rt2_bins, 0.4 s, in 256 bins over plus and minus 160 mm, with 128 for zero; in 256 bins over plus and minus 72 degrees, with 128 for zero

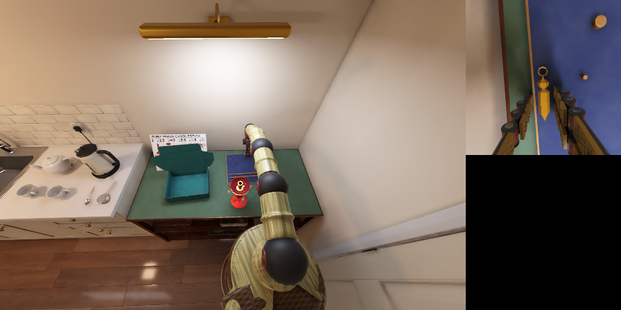R 796 -285 32, -1 1 -100, -95 32 1, 33. Base. Camera 52 159 1080, 58 -24 -78, -38 -93 0

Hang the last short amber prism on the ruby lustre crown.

0 128 128 128 128 128 128 255 128 128 128
